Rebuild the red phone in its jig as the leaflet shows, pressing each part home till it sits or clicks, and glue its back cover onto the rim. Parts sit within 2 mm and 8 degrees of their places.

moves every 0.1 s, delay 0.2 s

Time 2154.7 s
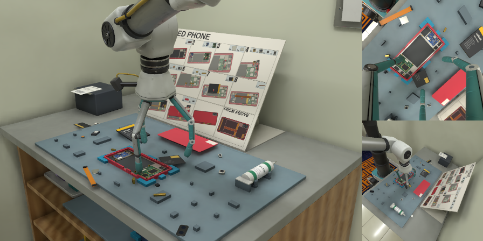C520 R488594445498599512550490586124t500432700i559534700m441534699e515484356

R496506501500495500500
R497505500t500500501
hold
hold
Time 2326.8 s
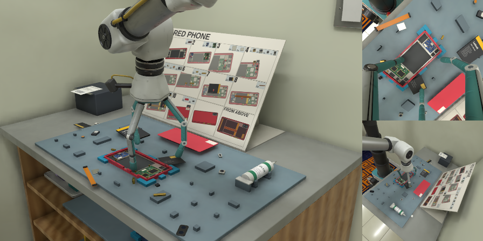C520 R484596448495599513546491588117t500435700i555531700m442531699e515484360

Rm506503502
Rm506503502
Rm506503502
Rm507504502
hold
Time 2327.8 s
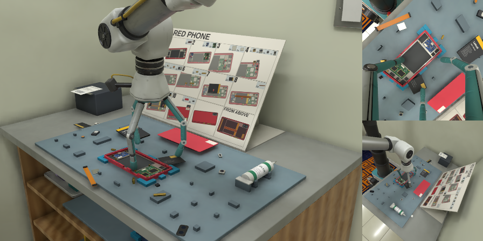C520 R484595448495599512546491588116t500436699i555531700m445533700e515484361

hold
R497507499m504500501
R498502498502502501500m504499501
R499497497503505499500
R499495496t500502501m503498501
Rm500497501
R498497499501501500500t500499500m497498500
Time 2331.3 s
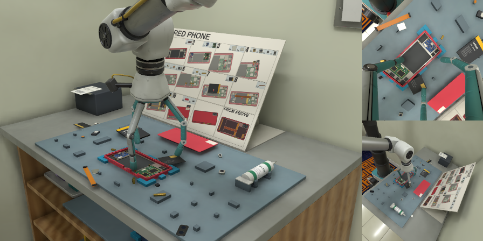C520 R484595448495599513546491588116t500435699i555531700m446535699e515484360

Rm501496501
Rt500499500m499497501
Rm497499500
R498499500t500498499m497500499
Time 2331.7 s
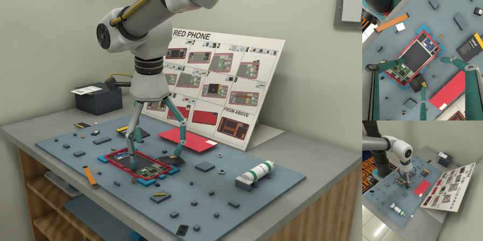C520 R484594448496599514550489586111t500438700i555531700m448532700e515484358

Rm497501499e501497503
hold
hold
hold
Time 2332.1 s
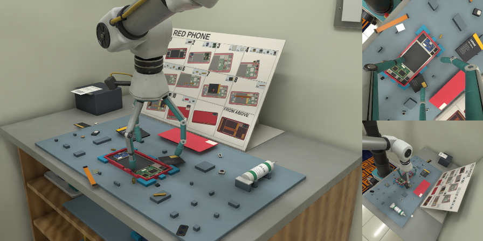C520 R484594448496599515550489586115t500436699i555531700m445532700e515484358

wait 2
R499506499
R499510499500500501500
R498511500499497502500
R496508502499494502500
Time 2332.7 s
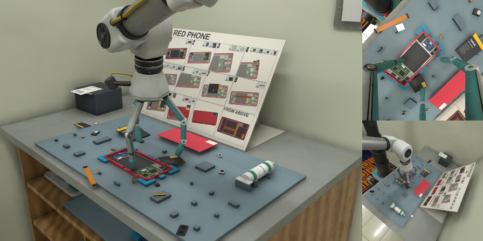C520 R484595448496599515550489586115t500436699i555531700m445532700e515484358

hold
R497507501
Rt500501501m504502501
hold
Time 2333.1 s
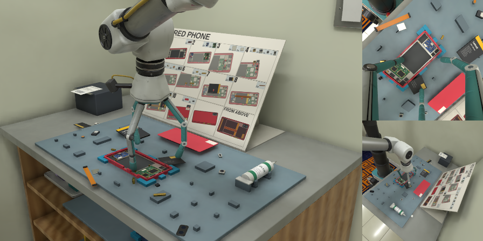C520 R484596448495599513547491588117t500435699i555531700m441531699e515484360

Rm505502501
hold
Rm505502502
Rt500502501m505502502
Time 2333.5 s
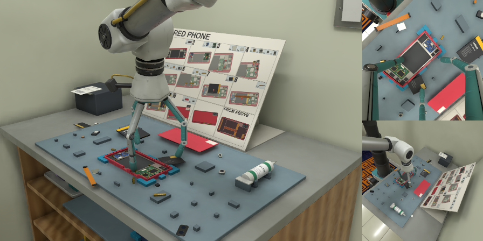C520 R484596448495599513546491588117t500435699i555531700m442532699e515484360

Rm505501502
Rt500503500m505501501
Rt500503500m505500501
Rm505500501
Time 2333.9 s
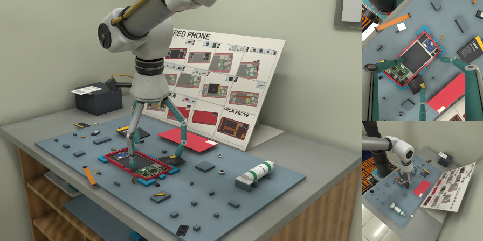C520 R484595448495599513547491588117t500435700i555531700m444533699e515484361

hold
Rt500503501
Rm505499502
Rt500504501m505498502
hold
R498507498
R499502497502502500500m505497501
R499497496502505499500t500504500
R499496497
R498496498502503500500m501497501
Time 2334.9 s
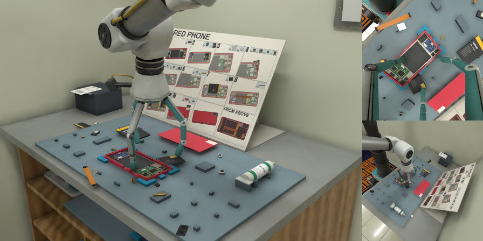C520 R484595448495599513547491588115t500436700i555531700m445534700e515484360

R498498499t500498500m498499500
Rt500497500m496501499
hold
hold
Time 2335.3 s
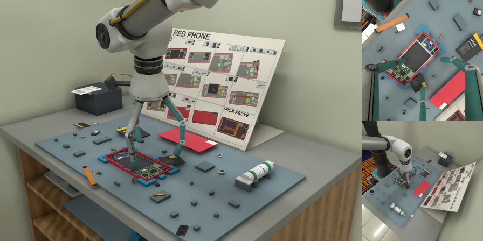C520 R484594448497599515550489586110t500439700i555531700m448530701e515484358

R499505500499500501500
R499510500
R498511501499497501500
R496508502499494501500
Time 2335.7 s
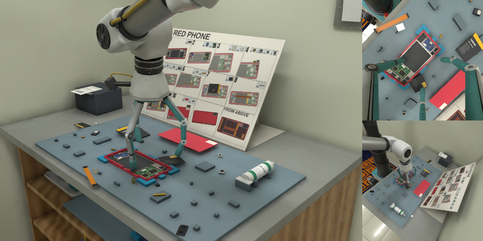C520 R484595448496599515551489586114t500437700i555531700m445532700e515484358

Rm500501500
R497507501
hold
Rm503503502
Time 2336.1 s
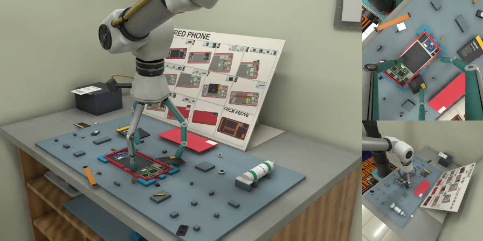C520 R484596448495599513547491588116t500436699i555531700m442530698e515484360

Rm504504502
hold
Rm505504502
Rm505505502
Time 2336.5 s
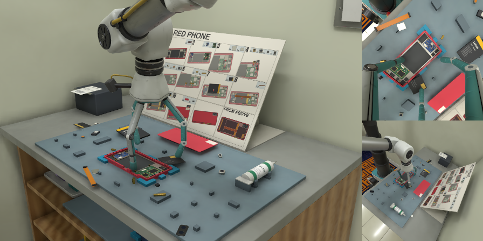C520 R484596448496599513547491588116t500436699i555531700m442530699e515484360

Rm506505502
R498508499501498502500
Rm506505501
hold
Rm506504501
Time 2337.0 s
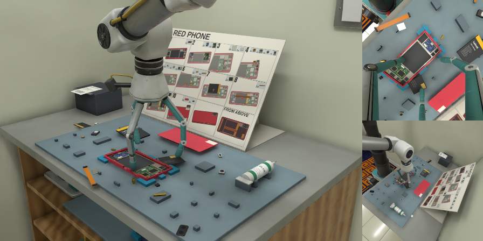C520 R484595448496599512547491588116t500436699i555531700m443532700e515484360

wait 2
Rm504501501
hold
R498507499
R498502498502502500500m503499501e501498498
R499497497502505499500
R499496496502505499500m502498501
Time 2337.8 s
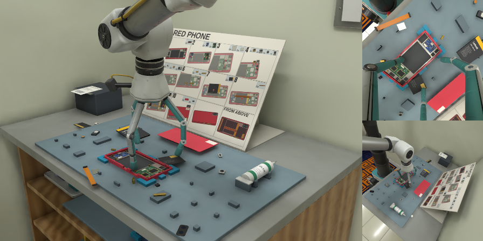C520 R484595448495599513546491588116t500435699i555531700m446535700e515484360

R499496497m500497500
Rm498498500
Rm497499499
hold
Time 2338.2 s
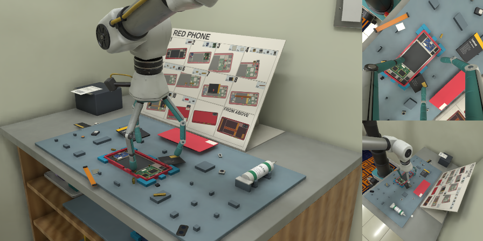C520 R484594448497599514550489586113t500436700i555531700m448533700e515484359

hold
R498505500500500501500m499500500
R499509500
R498511501499497502500
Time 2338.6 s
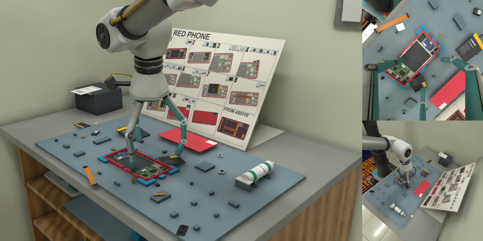C520 R484594448497599515550489586114t500436700i555531700m445532700e515483358

R496508502499494502500
hold
hold
hold
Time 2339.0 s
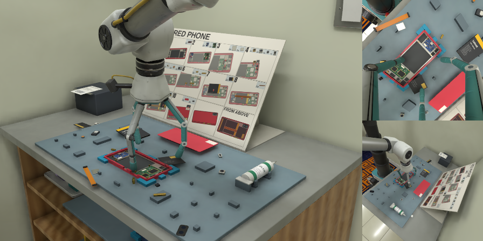C520 R484596448495599514548491587116t500436700i555531700m442531699e515484360

Rm504503501
Rm505503501
R498507499
Rm505502501
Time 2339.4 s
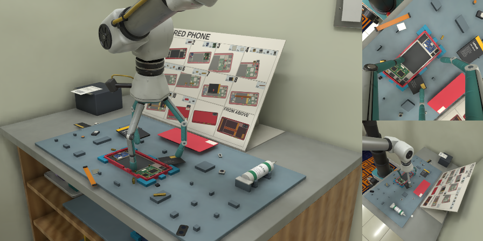C520 R484596448495599513546491588116t500436699i555531700m442531699e515484361

Rm506502502
hold
Rm506502502
Rm507502501
hold
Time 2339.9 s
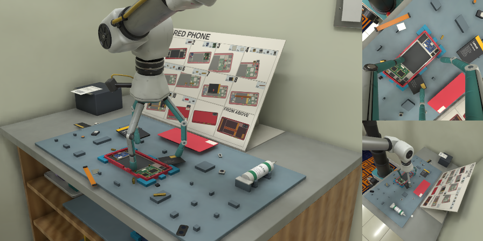C520 R484595448495599513547491588116t500436699i555531700m442532699e515484361

Rm507503501
Rm507503502
Rm508503502
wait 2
R497507499m506501501
R498502498502502500500m506500501
R499497497502504499500m505499501
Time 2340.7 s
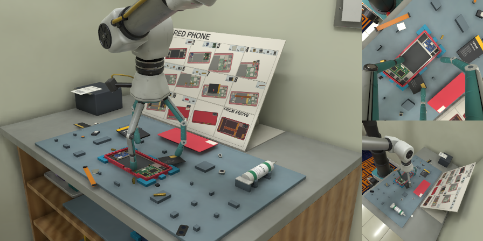C520 R484595448495599513547491588115t500436699i555531700m445534700e515484361

R499496497502504499500t500501500
Rm501497500
R498498499501501500500m497498500
Rt500499500m495499499
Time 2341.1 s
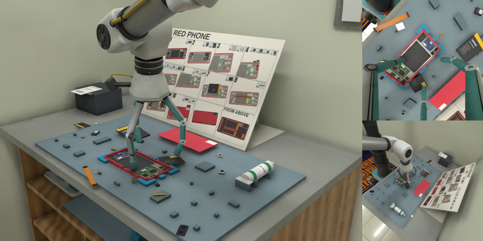C520 R484594448497599514550489586112t500436700i555531700m450534701e515484359

hold
hold
R498505499500500501500m499500500
R498510499499499502500
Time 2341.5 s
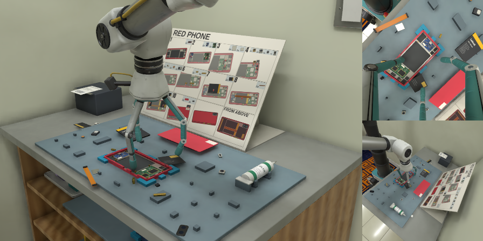C520 R484594448497599515550489586114t500436700i555531700m445532700e515484358

R497511500499497502500
R496508502499494502500
hold
hold
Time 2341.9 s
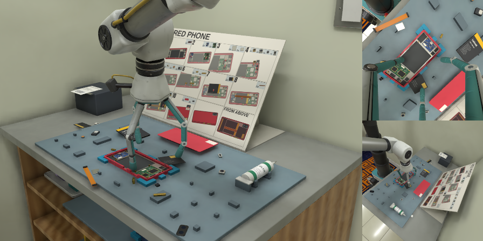C520 R484596448495599514549490586115t500436699i555531700m444531699e515484359

Rt500501500m503502501
Rm504503501
R498507499m505503501
Rt500501501
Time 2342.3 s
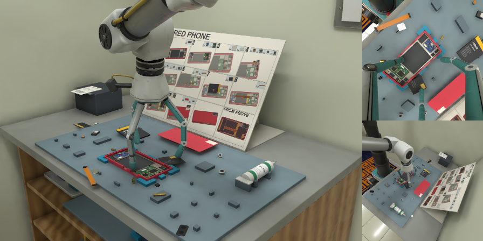C520 R484596448495599513546491588117t500435699i555531700m442531699e515484360

Rm505502501
hold
Rt500502501
Rm505501502
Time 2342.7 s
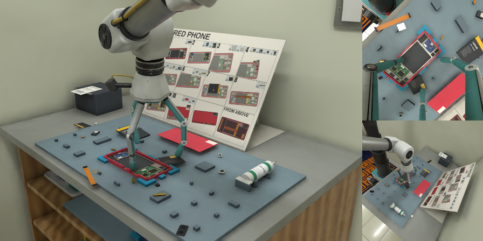C520 R484595448495599513547491588116t500435700i555531700m443533699e515484360

hold
Rm504500502
Rt500503500
Rm504499501
hold
Rm504498501
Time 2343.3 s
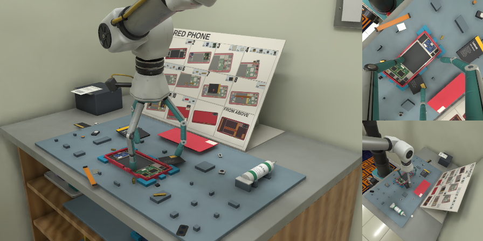C520 R484595448495599513546491588116t500435699i555531700m444534699e515484360

hold
R498507499
R498502497502502500500m504498501
R499497497502505499500m504497501
R499496497502505499500t500503500
Rt500501500
Rt500499500m499499500
Rt500498500m497501500
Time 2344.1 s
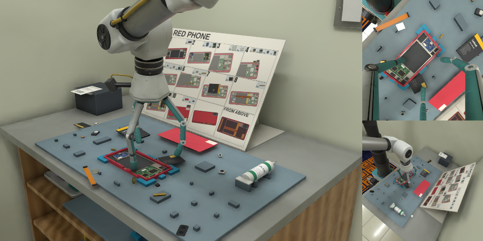C520 R484595448497599514550489586111t500438700i555531700m448531700e515484359

Rt500498500m497501499
hold
R499503499
R499507499499500501500
R498510500499498502500
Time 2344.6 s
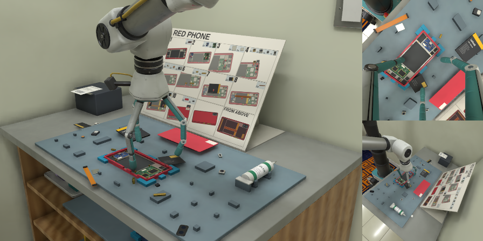C520 R484594448496599515550489586114t500436700i555531700m445532699e515484358

R497509501499495502500
R496507501499494501500
R496507501m501502501
Re500499506
